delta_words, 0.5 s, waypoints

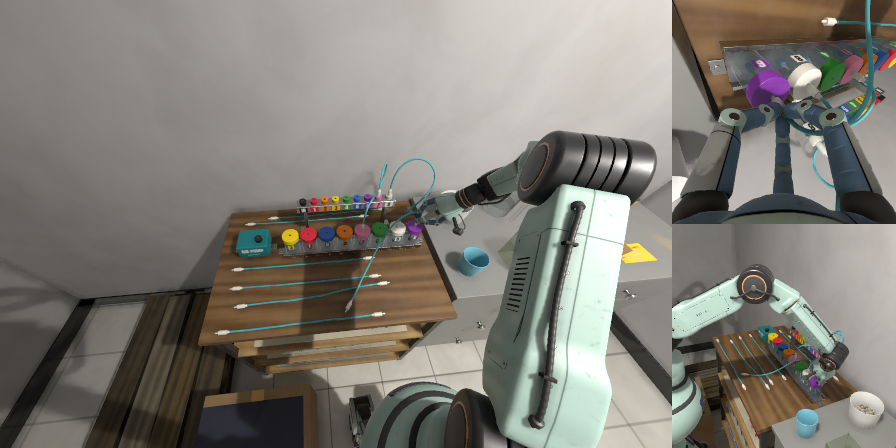R 296 618 542, -58 79 19, -74 -61 27, 4, tips 0 -11 146, 9 4 144, -9 3 143. Base. Head -6 50. Camera 1552, 0 77 64, 100 0 0

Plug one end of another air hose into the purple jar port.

R right 2 down 15 near 1 tipaway 0 close 4t500496502i486495492m517496489 B500500500
